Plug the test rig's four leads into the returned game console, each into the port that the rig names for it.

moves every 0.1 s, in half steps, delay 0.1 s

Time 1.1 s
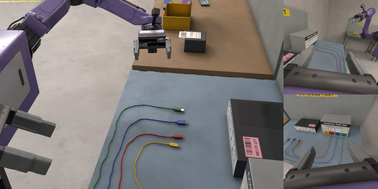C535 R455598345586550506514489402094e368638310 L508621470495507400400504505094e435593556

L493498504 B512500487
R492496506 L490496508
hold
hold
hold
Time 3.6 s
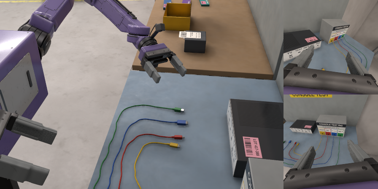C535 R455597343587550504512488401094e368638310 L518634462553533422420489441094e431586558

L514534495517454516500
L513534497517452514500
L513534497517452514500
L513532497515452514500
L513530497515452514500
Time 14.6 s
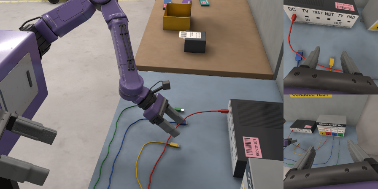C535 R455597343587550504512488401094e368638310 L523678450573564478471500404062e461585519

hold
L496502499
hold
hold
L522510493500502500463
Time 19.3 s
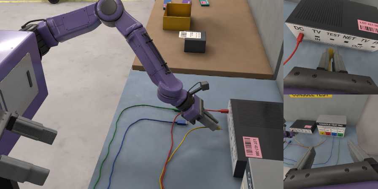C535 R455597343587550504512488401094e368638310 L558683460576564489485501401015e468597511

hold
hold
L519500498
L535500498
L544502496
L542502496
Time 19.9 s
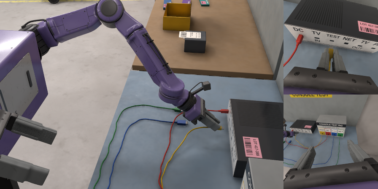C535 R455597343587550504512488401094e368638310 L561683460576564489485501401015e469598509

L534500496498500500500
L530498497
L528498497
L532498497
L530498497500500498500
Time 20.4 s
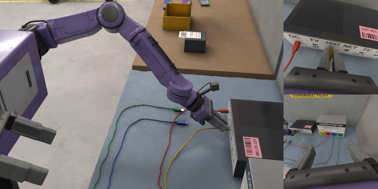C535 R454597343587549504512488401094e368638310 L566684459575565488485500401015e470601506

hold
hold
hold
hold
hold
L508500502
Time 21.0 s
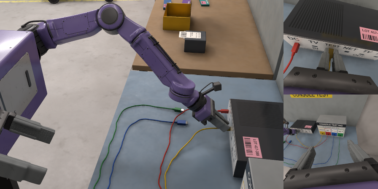C535 R454597343587549504512488401094e368638310 L567684459574566488485500401015e470601505

L498500501
L495500503
hold
hold
hold
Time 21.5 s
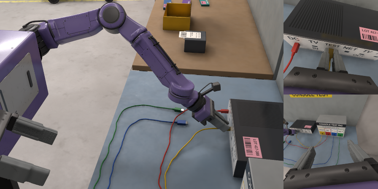C535 R455597343587550504512488401094e368638310 L567684459576564488484500401015e470601506

hold
hold
L498498501500500500517
L496498501
hold
hold
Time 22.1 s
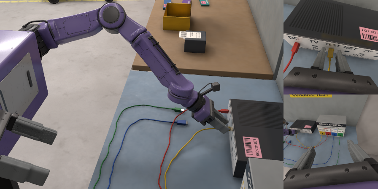C535 R455597343587550504512488401094e368638310 L567684459576564488485500401032e469601507

L496490501
L489472503
L470456511500494500530
L449454524500486500500e478440523
L427464538500474500500
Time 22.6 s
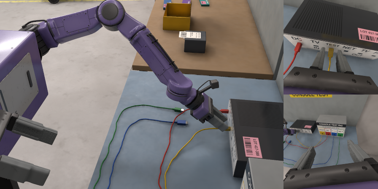C535 R455597343587550504512488401094e368638310 L564679460576564489486500401061e468595509

L414482549500464500500
L404498557500458500500
L400506562500456500500
L398510563500456500500
L400510562500456500500
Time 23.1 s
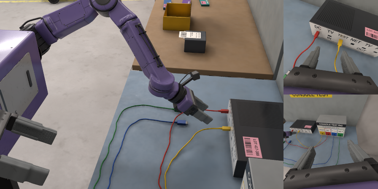C535 R455597343587550504512488401094e368638310 L548677470577564507509500400062e463586514

L410510556500460500500e484472496
L427506544502468500500
L449506533502476500500
hold
hold
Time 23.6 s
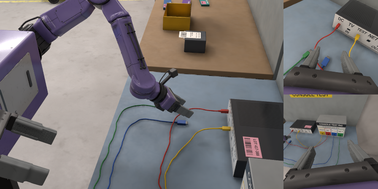C535 R455597343587550504512489401094e368638310 L533678479573564524531500405062e461582513

hold
hold
hold
L500500500500508500500
L498500500500516500500
L498500500500526500500
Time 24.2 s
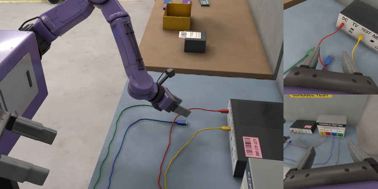C535 R455597343587550504512488401094e368638310 L532678480573564524531500405062e460581514

L496500499500534500500
L497500497500540500500
L497498497500542500500
L497498497500542500500
L495500497500540500500
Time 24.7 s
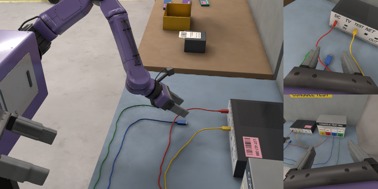C535 R455597343587550504512488401094e368638310 L532678479577564507508500400062e457581524

L495500497498534500500
L495500497500526500500
L498500500500516500500
hold
L500500500
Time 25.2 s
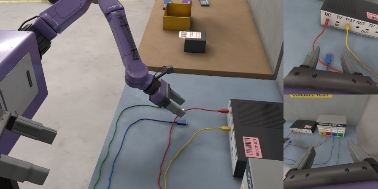C535 R455597343587550504512488401094e368638310 L531678479577564492489500401062e455582530

hold
hold
L523510498498502500468e511508488
L547524495e526524480
L561544494
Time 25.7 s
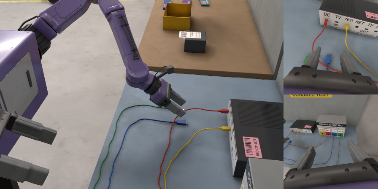C535 R455597343587550504512488401094e368638310 L533679479577564491488500401029e456583529

L562560493
L540570496
L515572499500500498500
L483554502
L458534504
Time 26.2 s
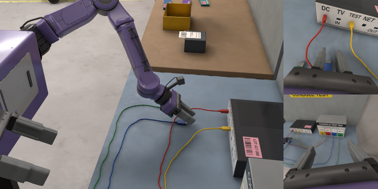C535 R455597343587550504512488401094e368638310 L540691478577563491488500401030e463594526

L443516506
L436506507
L435500507
L439500506e486486517
L464500504
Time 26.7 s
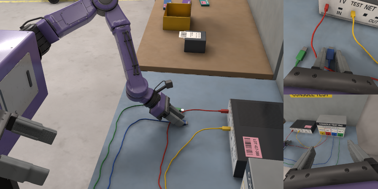C535 R455597343587550504512488401094e368638310 L529693479577563490488500401030e460593531

L494502501
L517502498
L530504497
L523502498
hold
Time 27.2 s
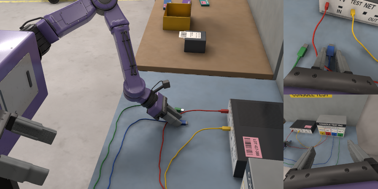C535 R455597343587550504512488401094e368638310 L530693479577563490488500401030e461594530

hold
hold
hold
L504500501500500500470
hold
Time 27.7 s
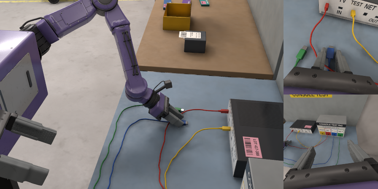C535 R455597343587550504512488401094e368638310 L531693479577563491488500401022e461594530

hold
hold
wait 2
L500478500
L500450498
L505418487
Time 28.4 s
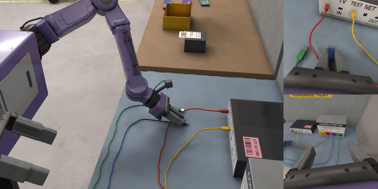C535 R455597343587550504512488401094e368638310 L531691479577563490488500401020e460592530

L510402469e474432481
L520414437500502500500e490440450
L531440407
L541468384500504500500
L544484371
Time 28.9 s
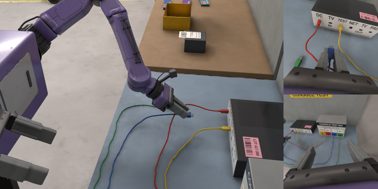C535 R455597343587550504512488401094e368638310 L535677467577563490487500401020e459582521

L545494367
L543498366500504500500
L543506375e528532396
L546514390e525542405
L551532420498502500500e525552426
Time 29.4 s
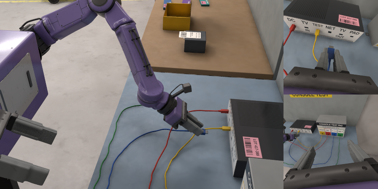C535 R455597343587550504512488401094e368637310 L544677442577563489485500401020e465587500

L553544451
L551542476
L546530489
L532514497
L517506498
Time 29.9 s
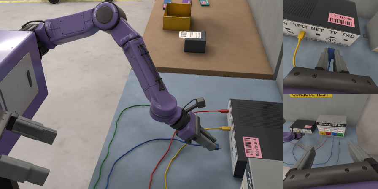C535 R455597343587550504512488401094e368638310 L553683435576563488485500401020e468597493

hold
hold
hold
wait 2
L518498500
L537498499
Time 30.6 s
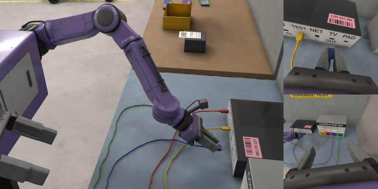C535 R455597343587550504512488401094e368638310 L554683435577563488485500401020e468598492

L546500497
L542500496
L534500496
L530498495
L528498497
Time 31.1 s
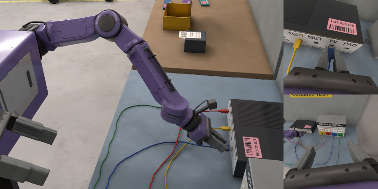C535 R455597343587550504512488401094e368638310 L561684434576563488485500401020e469602490

L530500497500500498500
L530500497
L527500498
hold
hold
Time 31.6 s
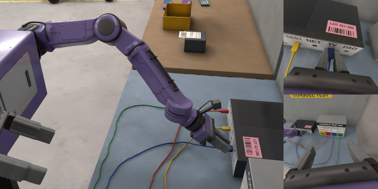C535 R454597343587549504512488401094e368638310 L563683434576564488485500401020e470604489

hold
hold
L508498502
L497498503
L495498503
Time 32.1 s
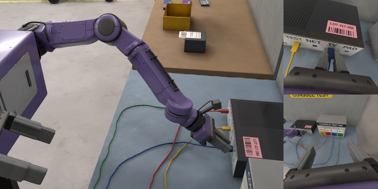C535 R454597343587550504512488401094e368638310 L563683434576564488484500401020e470604489

hold
hold
hold
hold
L496498501500500500517
hold
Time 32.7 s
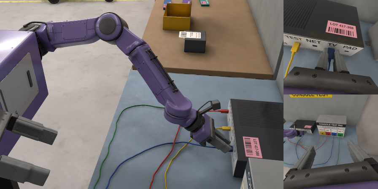C535 R455597343587550504512489401094e368638310 L563684434577563488484500401022e470603490

hold
hold
L500496502
L491478504
L480456514500500500525
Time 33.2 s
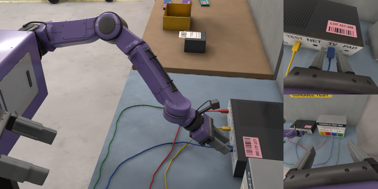C535 R455597343587550504512488401094e368638310 L562683434577563488484500401037e469602490

L463450542500502500500e484432548
L448458576500506500500e479424577
L439476606500508500500
L435492622500510502500
L435502630500510502500
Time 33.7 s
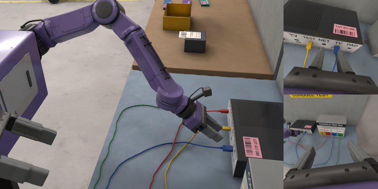C535 R455597343587550505512489401094e368638310 L555676446577563486482500402062e466590505

L435506630500510502500
L433508632500510502500
L433508630500510502500
L433510632501510502500
L433510630501510502500
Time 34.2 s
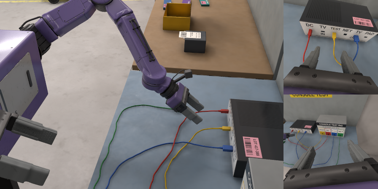C535 R455597343587550505512489401094e368638310 L543676471575563481475500403062e457587532

L433510628500510502500e415510617
L437508622500510502500
L446508602500510500500
L456506578
L472506549
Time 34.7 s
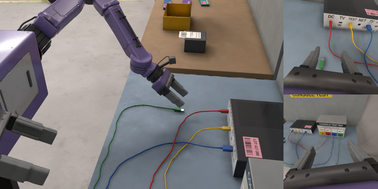C535 R455597343587550504512488401094e368638310 L531677495573563476469500405062e441589552

hold
hold
hold
hold
hold
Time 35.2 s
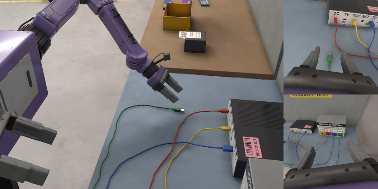C535 R455597343587550504512489401094e368638310 L529678499573564475468500405062e439590554

L500524498500498502471
L501550496500494502500
L501572494500492500500
L501580496500492500500
L500568498
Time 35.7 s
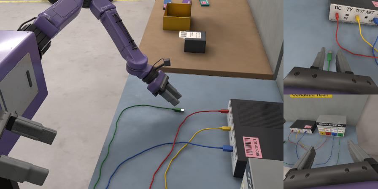C535 R455597343587550504512488401094e368638310 L529687499574564478471500404033e443597555

L498552500
L498530500
hold
hold
hold
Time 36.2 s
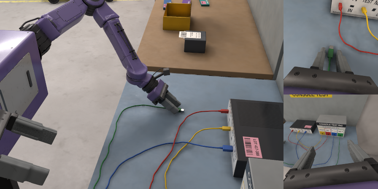C535 R455597343587550504512488401094e368638310 L529693498574564479472500404033e445602555

hold
L500502502500500500467
hold
hold
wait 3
L500474500
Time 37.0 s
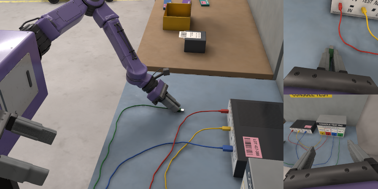C535 R455597343587550504512488401094e368638310 L529693498574564478472500404014e444602555

L501444496
L510410478500498500500e494426476
L517398455e507410454
L530416421500494500500e537420427
L541446393500492498500e563444402
